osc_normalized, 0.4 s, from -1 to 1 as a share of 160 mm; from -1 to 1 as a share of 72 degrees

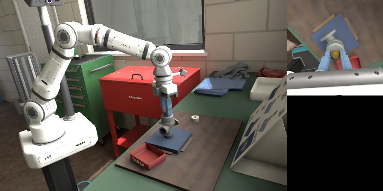R 516 401 971, 0 0 -100, 99 -12 0, 24. Base. Camera 1150 -85 1348, -80 49 -35, 56 82 -12

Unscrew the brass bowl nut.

[0.000, 0.000, 0.000, 0.000, 0.000, 0.000, 1.00, 0.000, 0.000, 0.000]
